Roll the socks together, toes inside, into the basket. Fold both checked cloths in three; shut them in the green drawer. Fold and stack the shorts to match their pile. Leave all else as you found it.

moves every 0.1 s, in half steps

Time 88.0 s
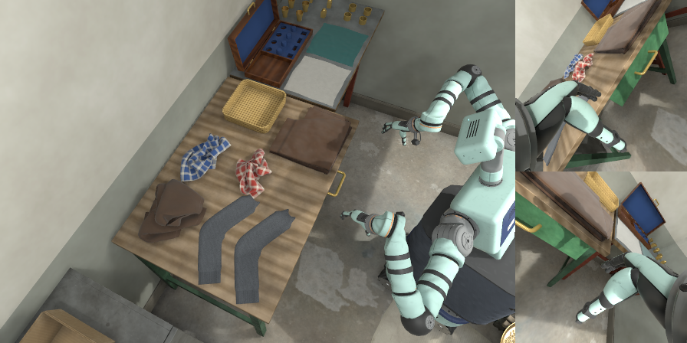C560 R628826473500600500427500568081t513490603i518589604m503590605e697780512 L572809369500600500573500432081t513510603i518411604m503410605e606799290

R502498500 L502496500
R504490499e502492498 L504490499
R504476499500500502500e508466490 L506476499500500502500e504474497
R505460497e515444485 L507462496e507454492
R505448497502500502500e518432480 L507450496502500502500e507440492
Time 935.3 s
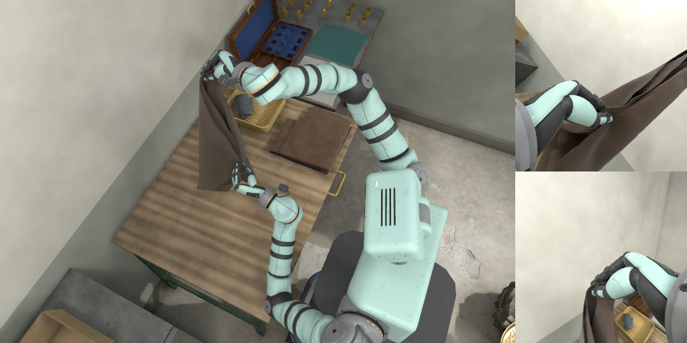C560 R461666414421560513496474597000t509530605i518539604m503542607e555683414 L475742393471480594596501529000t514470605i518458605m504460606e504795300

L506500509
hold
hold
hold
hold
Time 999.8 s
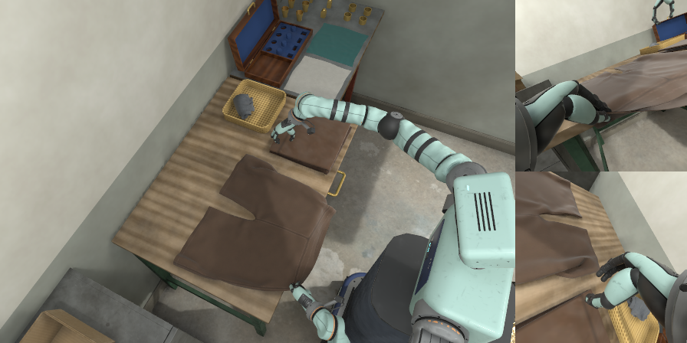C560 R512797454508600501401508494036t513515604i518564605m504564605e601753434 L521833324493580559583537459000t511466605i518459605m503457606e571801220

R486510493502506508500t500504500i500496500m500495500
R480518492501510514500t500504500i500496500m500495500
R475526489502514518500t500504500i500496500m500495500
R473530489502516520500t500503500i500496500m500495500
R475534489502516520500t500503500i500496500m500495500
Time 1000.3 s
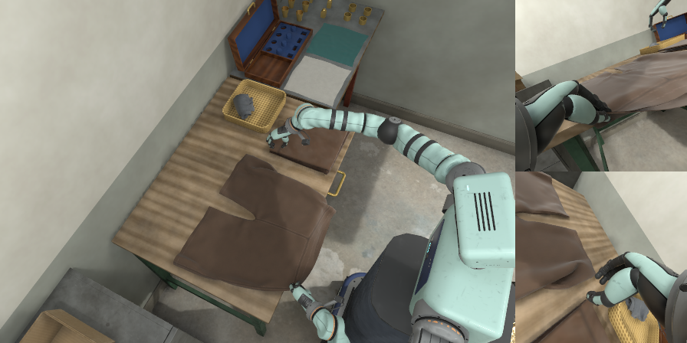C560 R505804451494600502400494506024t513520604i518557605m504556605e602759433 L520833324493580559583537459000t511466605i518459605m503457606e571801220

R475536489503516522500t499503500i500496500m500495500
R478536490503516522500t499503500i500496500m500495500
R482538492503516522500t500504500i500496500m500495500
R484540493503516522500t500504500i500496500m500495500
R487540495505516522500t500504500i500496500m500495500
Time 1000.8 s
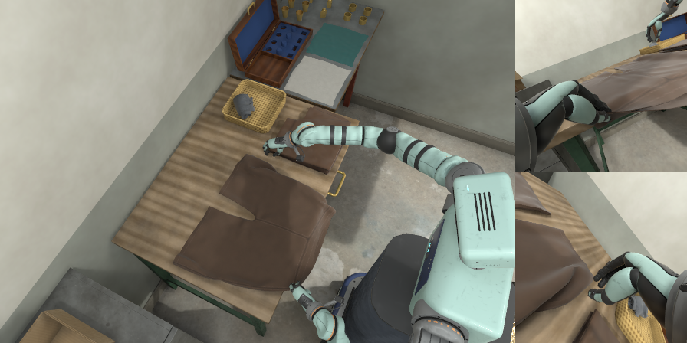C560 R498816450475597506406474521012t513525604i518552605m504548605e603768430 L520833324493580559583537459000t511466605i518459605m503457606e571801220

R489540496504514518500t500504500i500496500m500495500
R491542496503514514500t500504500i500495500m500495500
R491544498504512511500t500504500i500495500m500496500
R494542499504510509500t500504500i500495500
R498538498504510509500t500504500i500495500
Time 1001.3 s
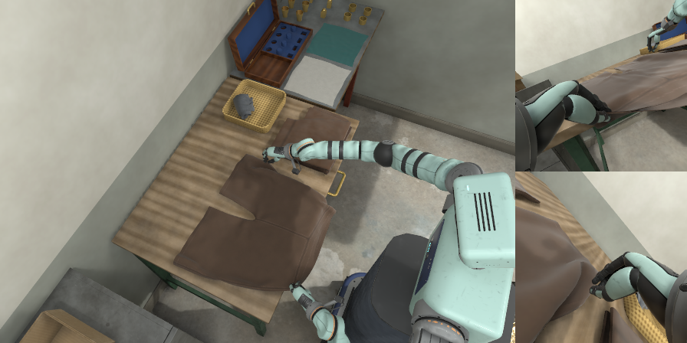C560 R495828449465593512412463530000t513531604i518545606m504542606e601778423 L520833324493580559583537459000t511466605i518459605m503457606e571801220

R500532498504510507500t500504500
R500520498503508505500t500504500
R502510500t500504500
Rt501507497i499493497m500496498
R502496500500500500500t502519491i498484493m500492496
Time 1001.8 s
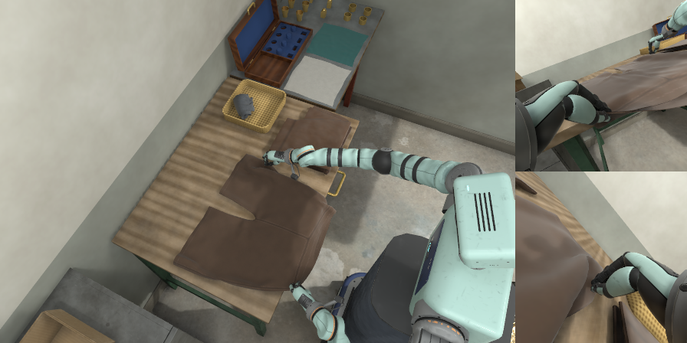C560 R495832449462591515415459533000t513535604i518542605m503540605e600782418 L520833324493580559583537459000t511466605i518459605m503457606e571801220

Rt504529484i497478488m501488494
Rt505529483i497477487m501490494
hold
Rt506526484m501490494
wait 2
R502498498
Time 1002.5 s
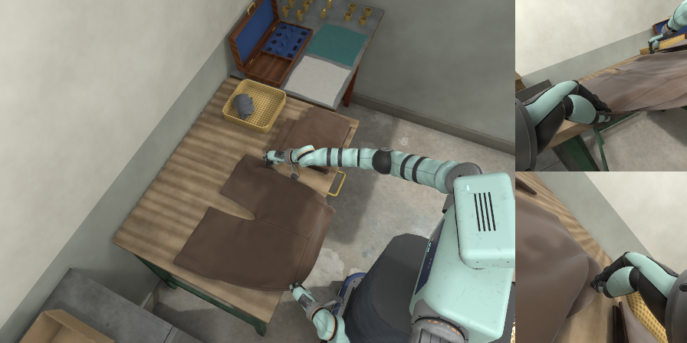C560 R495832449462591515415459533000t511540602i518538604m504538604e600782418 L520833324493580559583537459000t511466605i518459605m503457606e571801220

R502502498
R502502498
R502502498
R504504497
R504504497
